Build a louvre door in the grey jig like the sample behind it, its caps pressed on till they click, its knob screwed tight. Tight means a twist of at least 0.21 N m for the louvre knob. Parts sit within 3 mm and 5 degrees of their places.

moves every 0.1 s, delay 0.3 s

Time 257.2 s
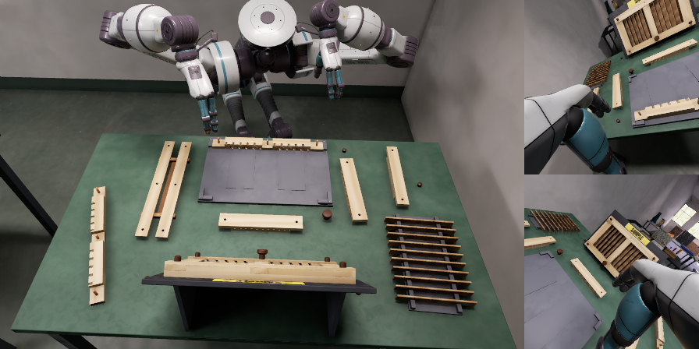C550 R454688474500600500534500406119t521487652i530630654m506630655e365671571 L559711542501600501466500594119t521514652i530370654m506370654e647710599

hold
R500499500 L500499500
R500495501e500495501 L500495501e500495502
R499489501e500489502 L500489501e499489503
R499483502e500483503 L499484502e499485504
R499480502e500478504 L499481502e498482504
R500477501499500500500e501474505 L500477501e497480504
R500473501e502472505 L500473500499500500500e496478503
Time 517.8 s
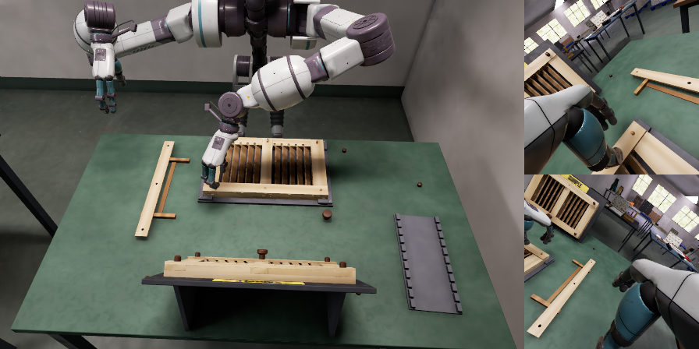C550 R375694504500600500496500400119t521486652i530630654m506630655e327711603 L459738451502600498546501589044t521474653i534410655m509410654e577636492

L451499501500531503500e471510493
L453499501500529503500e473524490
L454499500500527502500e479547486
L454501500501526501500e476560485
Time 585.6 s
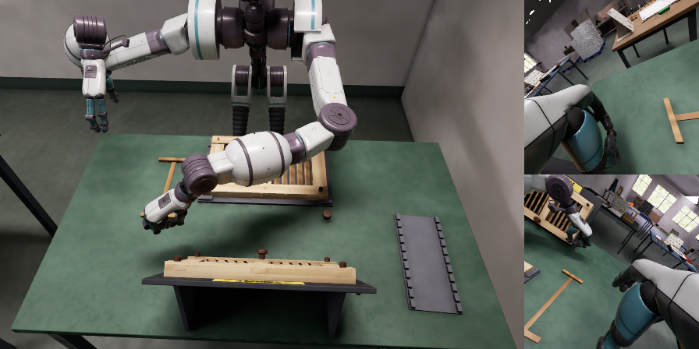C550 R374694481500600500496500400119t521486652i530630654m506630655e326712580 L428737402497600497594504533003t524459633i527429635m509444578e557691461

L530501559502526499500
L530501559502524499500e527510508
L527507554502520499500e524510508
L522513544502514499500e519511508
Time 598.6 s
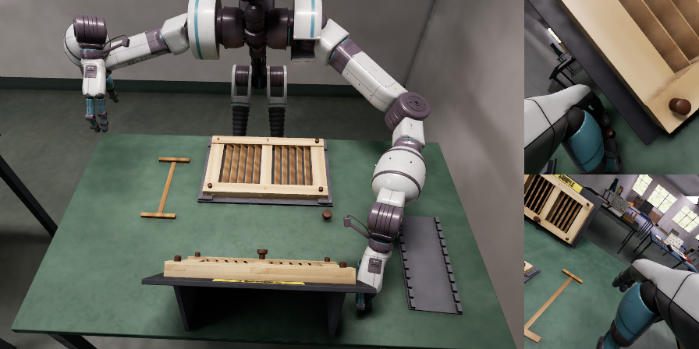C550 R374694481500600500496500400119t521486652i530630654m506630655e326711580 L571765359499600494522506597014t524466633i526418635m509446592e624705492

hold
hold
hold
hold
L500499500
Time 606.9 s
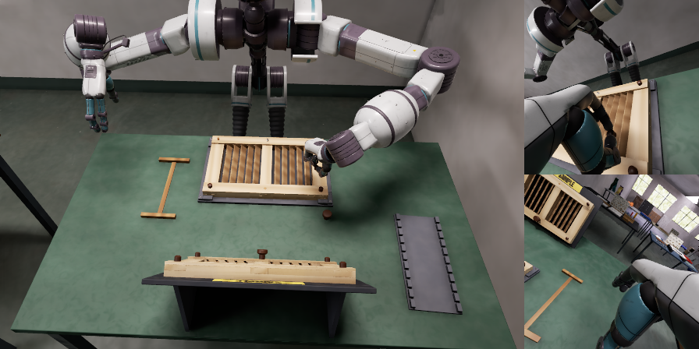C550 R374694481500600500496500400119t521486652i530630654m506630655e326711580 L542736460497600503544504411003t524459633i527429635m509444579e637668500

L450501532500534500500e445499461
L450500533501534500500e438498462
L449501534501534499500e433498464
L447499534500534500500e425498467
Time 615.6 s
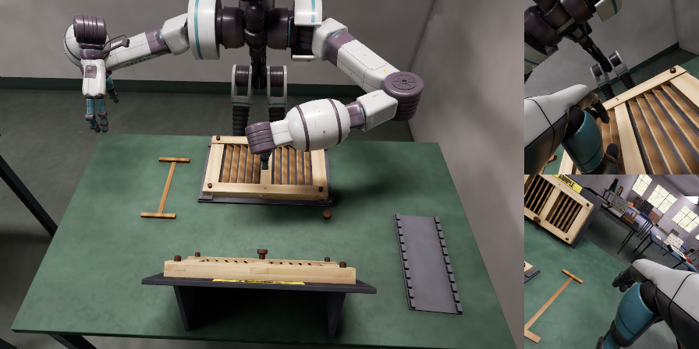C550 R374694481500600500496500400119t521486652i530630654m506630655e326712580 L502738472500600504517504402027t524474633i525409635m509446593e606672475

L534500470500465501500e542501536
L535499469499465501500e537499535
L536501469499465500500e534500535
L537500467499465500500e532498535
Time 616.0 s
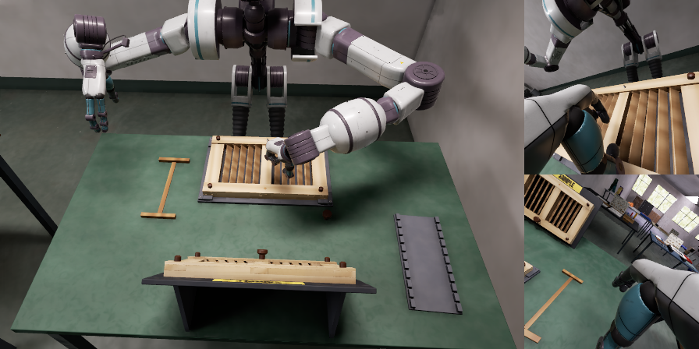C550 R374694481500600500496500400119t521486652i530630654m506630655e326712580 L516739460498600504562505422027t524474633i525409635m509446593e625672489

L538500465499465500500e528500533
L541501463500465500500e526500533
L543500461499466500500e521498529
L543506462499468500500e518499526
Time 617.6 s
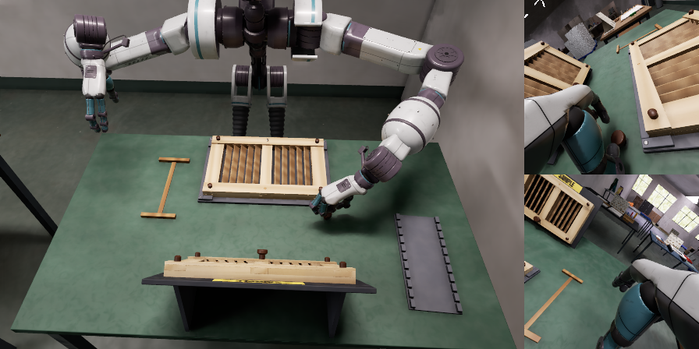C550 R374694481500600500496500400119t521486652i530630654m506630655e326712580 L555753425496600500595504531027t524474633i525409635m509446593e649675518

L499519500e497503495
L499525500
L499522500
L499514500
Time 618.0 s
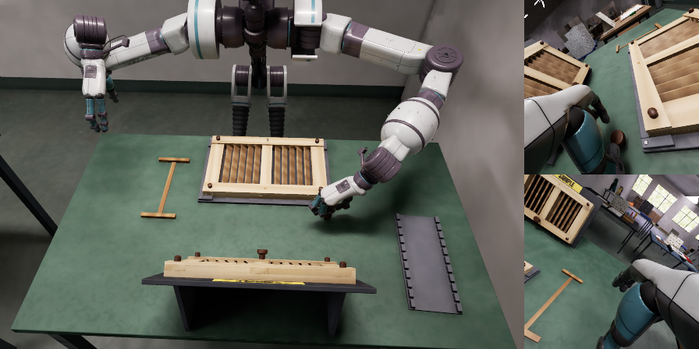C550 R374694481500600500496500400119t521486652i530630654m506630655e326712580 L555755425496600500595504531027t524474633i525409635m509446593e649675518

hold
hold
hold
hold
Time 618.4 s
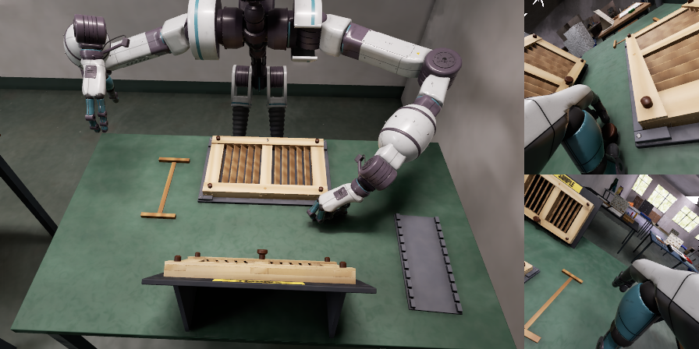C550 R374694481500600500496500400119t521486652i530630654m506630655e326712580 L554763425496600500595504531027t524474633i525409635m509446593e648678516

Lt500498500i500502500
Lt500495500i500505500
hold
Lt500496500i500505500
Li500505500
Li500505500
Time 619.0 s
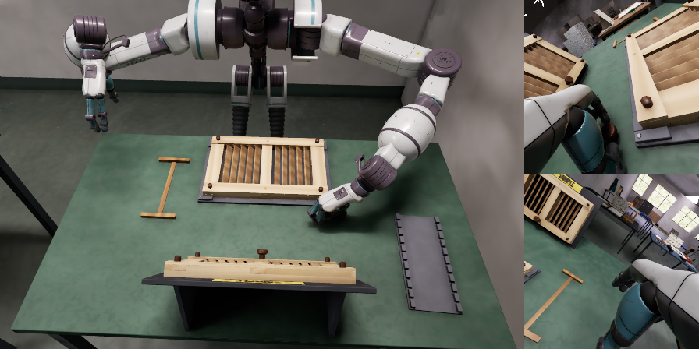C550 R374694481500600500496500400119t521486652i530630654m506630655e326712580 L554763425496600500595504531022t524471634i525412635m509446593e648678516

Lt500498500i500505500
Lt500497500i500505500
Lt500500499i500501499
Lt501497498i501503498m500500498
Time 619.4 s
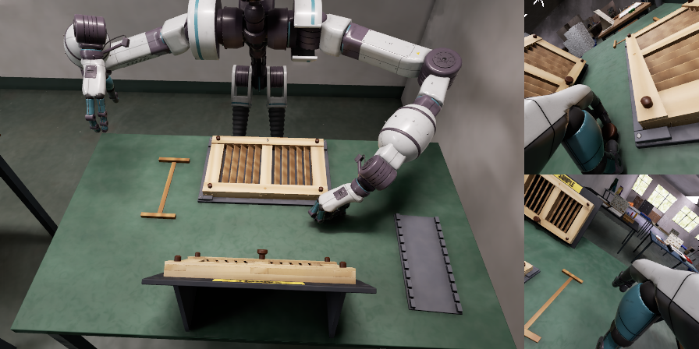C550 R374694481500600500496500400119t521486652i530630654m506630655e326712580 L554763425496600500595504531016t524468634i526418635m509446593e648678516

Lt501494497i501506497m500501496
Lt501493497i501507497
Lt500493498i501509497m500500496
Lt500493498m500500496
Lm500500496
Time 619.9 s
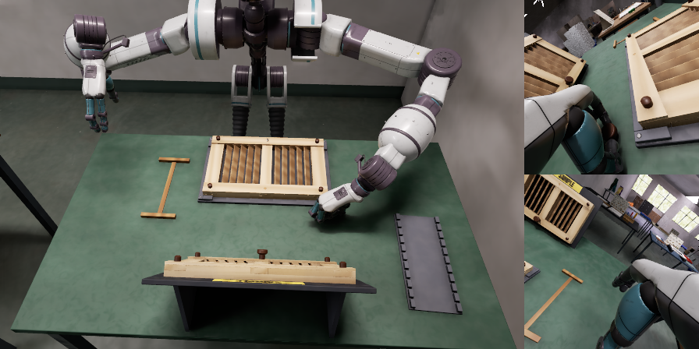C550 R374694481500600500496500400119t521486652i530630654m506630655e326712580 L554763425496600500595504531014t524467633i526419635m509446591e648678516

L500499500m500500496
L500493500
L500485500m500500496
L500476500
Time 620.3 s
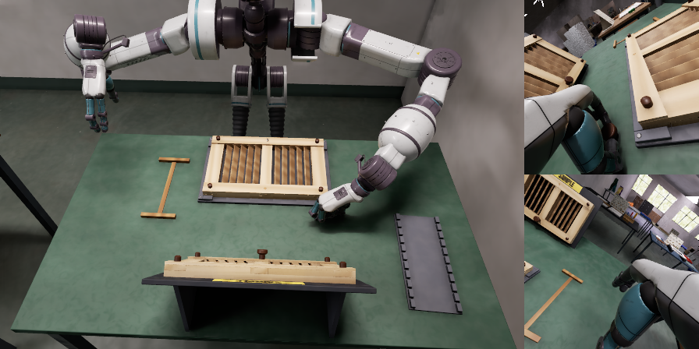C550 R374694481500600500496500400119t521486652i530630654m506630655e326712580 L554763425496600500595504531013t524466633i526420635m509446586e648678516

L500469501m500499497e502488503
L500462500e503485505
L500458500e503485505
L500464500m500499498e502488504
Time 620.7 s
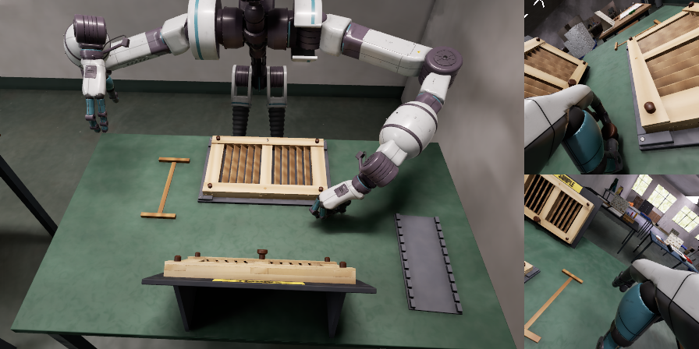C550 R374694481500600500496500400119t521486652i530630654m506630655e326712580 L554757425496600500595504531013t524466633i526420635m509446581e649676517

L500475500
L500486499
L500496500
hold
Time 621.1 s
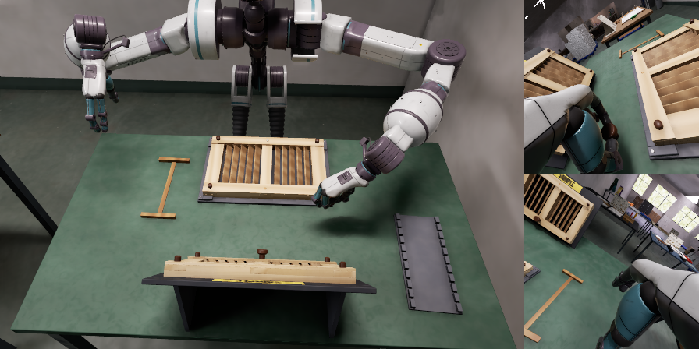C550 R374694481500600500496500400119t521486652i530630654m506630655e326712580 L555742426496600499595504531013t524466633i526420635m509445580e650671519

hold
hold
hold
hold
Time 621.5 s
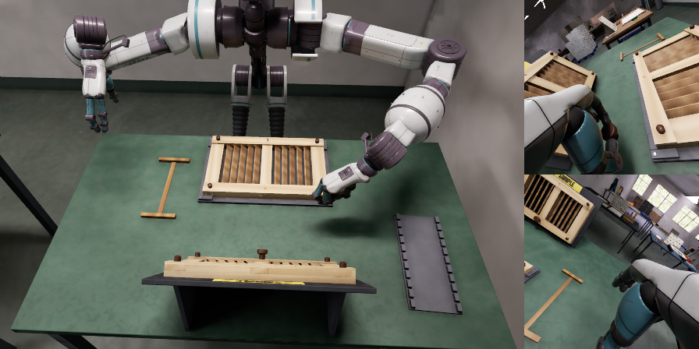C550 R374694481500600500496500400119t521486652i530630654m506630655e327712580 L554738425496600500595504531014t524466633i526420635m509444578e650670519

Le500492500
Le499485498
Re499500500 Le497481498
Le496482497
Le496482497
L500501500e496480498
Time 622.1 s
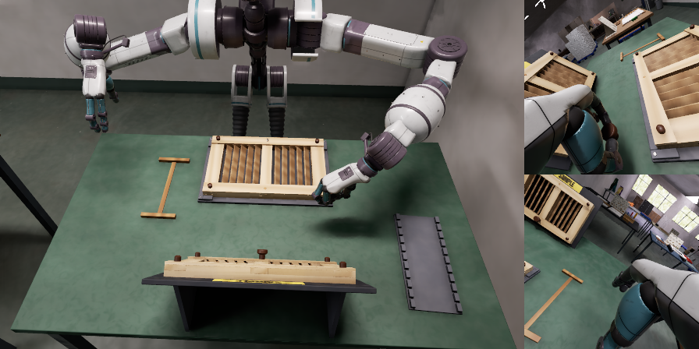C550 R374694481500600500496500400119t521486652i530630654m506630655e326712580 L554739425496600500595504531014t524466633i526420635m509444578e650667519

L499501500e495480497
Le495479498
Le494479497
Le493480496
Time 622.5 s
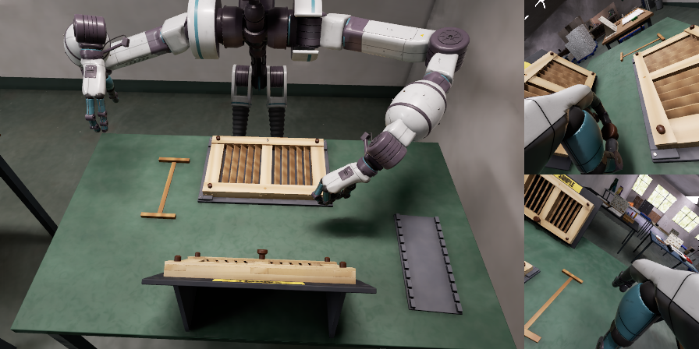C550 R374694481500600500496500400119t521486652i530630654m506630655e326711580 L554738425496600500595504531014t524466633i526420635m509444578e648659518

Le493479497
Le494482498
hold
hold
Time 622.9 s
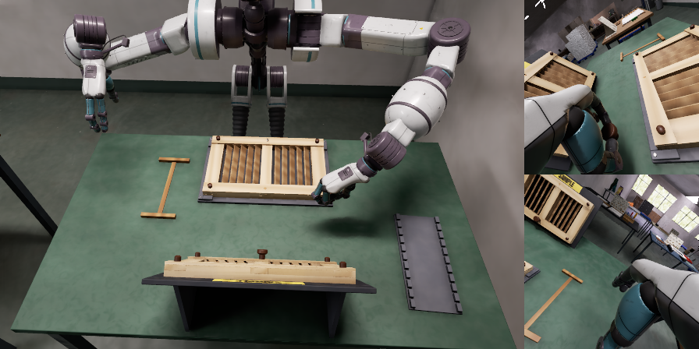C550 R374694481500600500496500400119t521486652i530630654m506630655e326711580 L554739425496600500595504531014t524466633i526420635m509444578e646651517

hold
L496500507500503500500e503506502
L490499517500506500500e506513504
L482499531500513500500e509523505
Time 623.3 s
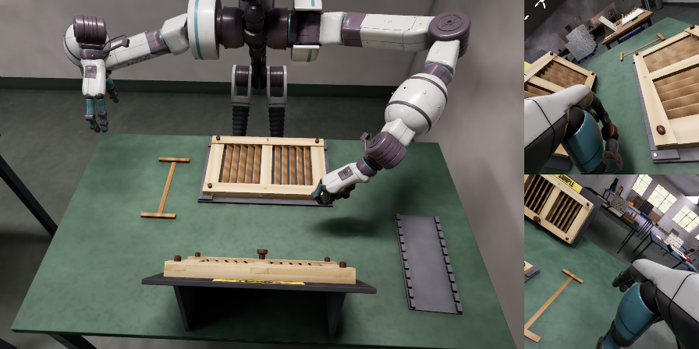C550 R374694481500600500496500400119t521486652i530630654m506630655e326712580 L554739425496600500595504531014t524466633i526420635m509444578e644647516

L477498542500519500500e509526505
L472498550500526500500e504519500
L469498554500531500500e496508492
L468497553501534500500
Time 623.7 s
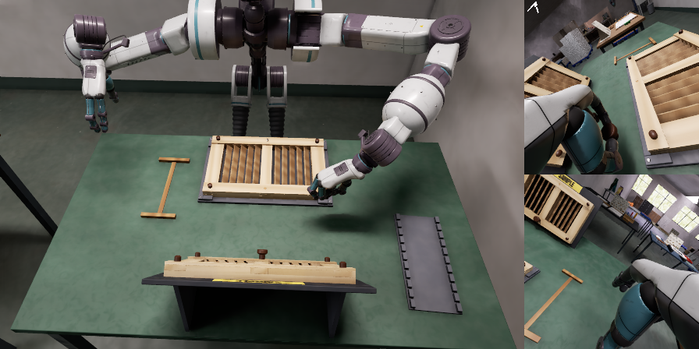C550 R374694481500600500496500400119t521486652i530630654m506630655e326711580 L550738432496600500597504522014t524466633i526420635m509444578e647652517

L470498551501535500500
L471498548501536500500e482498475
L472499548502536500500e477493471
L471499547502535499500
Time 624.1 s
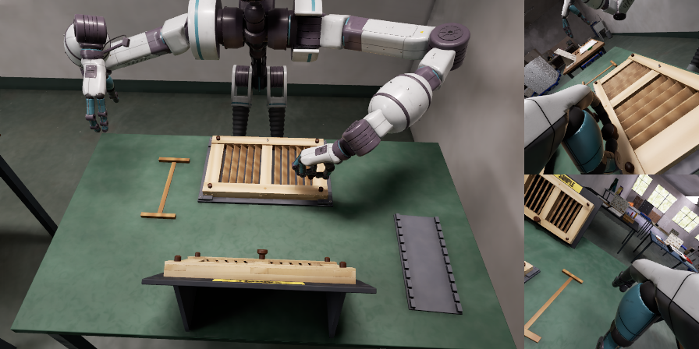C550 R374694481500600500496500400119t521486652i530630654m506630655e326711580 L539737452496600500598504482014t524466633i526420635m509444578e646656516

L471499548502535499500
L470498550501535500500e467493466
L470498552501535500500e461490464
L468498555501534499500e457490462
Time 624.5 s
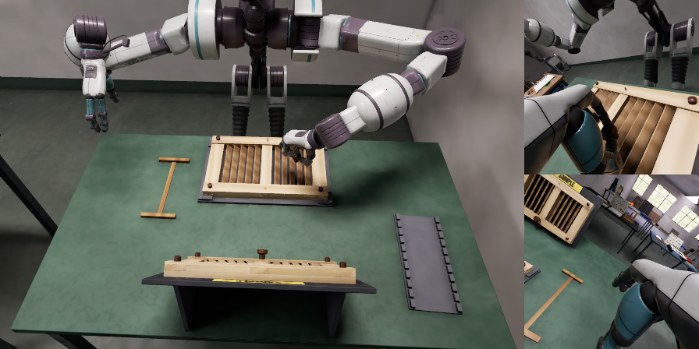C550 R374694481500600500496500400119t521486652i530630654m506630655e326711580 L527737472497600503578504438014t524466633i526420635m509444578e639655505

L467499556501532499500e451493461
L470505551501526500500e452498465
L476512542501518500500e460502472
L485518526501509500500e473507481
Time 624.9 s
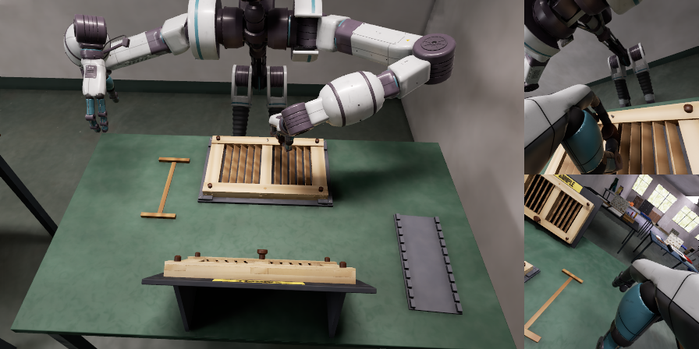C550 R374694481500600500496500400119t521486652i530630654m506630655e326711580 L515736492499600503540503409014t524466633i526420635m509444578e625652491

L493522513e486511489
L498515504e497509496
L500507501501500501500e501506499
Le500502500
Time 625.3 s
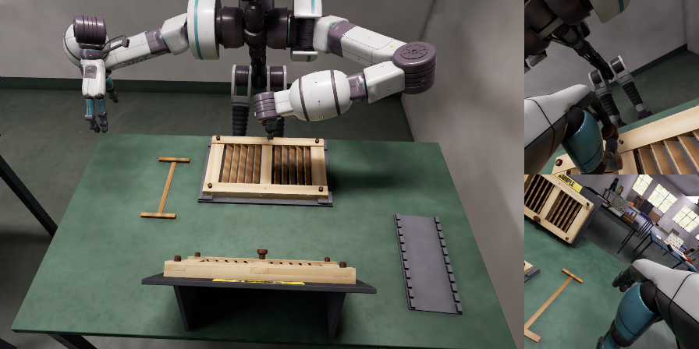C550 R374694481500600500496500400119t521486652i530630654m506630655e326711580 L505740509501600504514503401014t524466633i526420635m509444578e609652479

hold
hold
L500501500
L499503499
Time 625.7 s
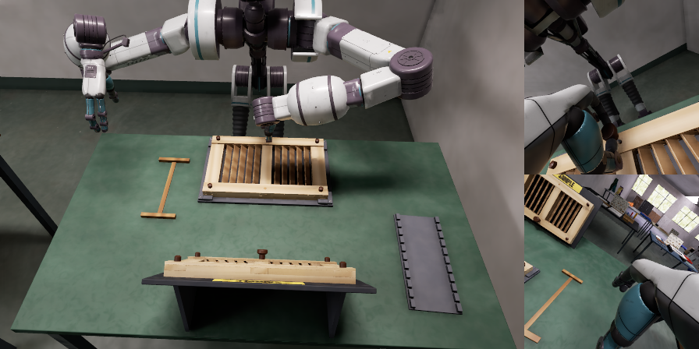C550 R374693481500600500496500400119t521486652i530630654m506630655e326711580 L504744510501600505513504401014t524466633i526420635m509444578e608654478

L499505499
L499506499
L500506500
L500505500
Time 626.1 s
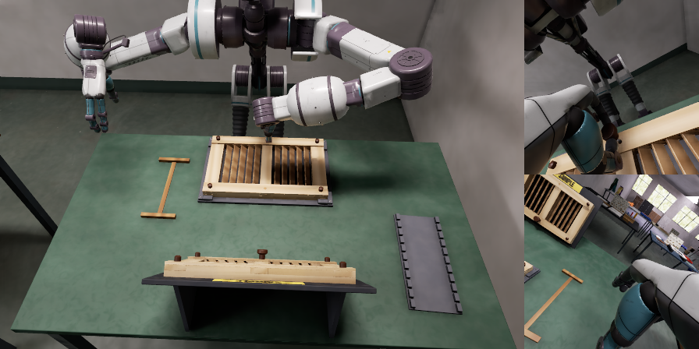C550 R374694481500600500496500400119t521486652i530630654m506630655e326712580 L504744510501600505513505401014t524466633i526420635m509444578e607655478

L500504500
hold
L499502500
hold
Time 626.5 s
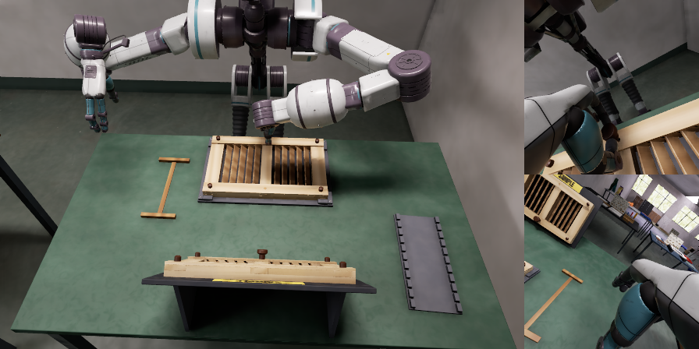C550 R374694481500600500496500400119t521486652i530630654m506630655e326712580 L504747510501600505513505401014t524466633i526420635m509444578e607656477

L500501501
hold
L501501501
L502501499
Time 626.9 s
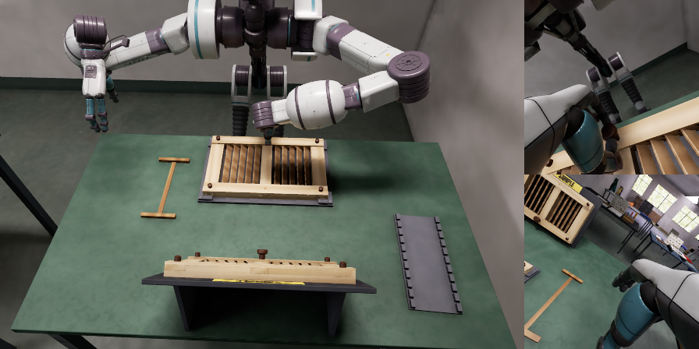C550 R374694481500600500496500400119t521486652i530630654m506630655e326712580 L504748510501600505513505401014t524466633i526420635m509444578e607657477

L501501498
hold
L499501500
L499502501
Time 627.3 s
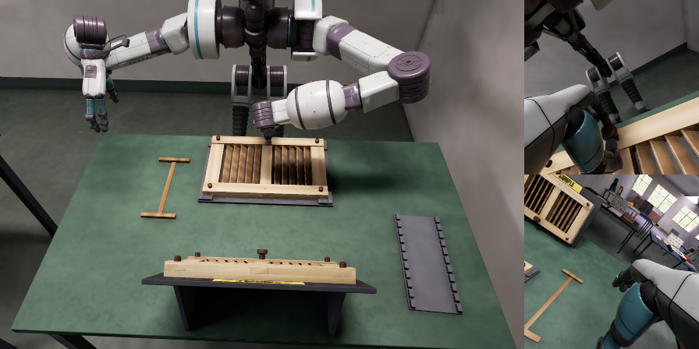C550 R374694481500600500496500400119t521486652i530630654m506630655e326712580 L504748510501600505513505401014t524466633i526420635m509444578e607657477

L499503501e498498499
L500500500
hold
L500500500
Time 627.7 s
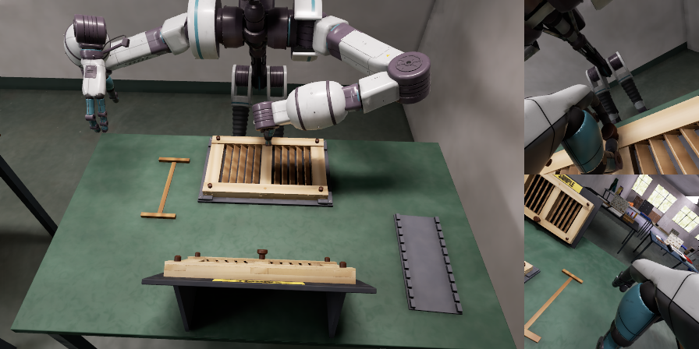C550 R374694481500600500496500400119t521486652i530630654m506630655e326712580 L504748509501600505513505401014t524466633i526420635m509444578e607658477

hold
hold
hold
L500495501
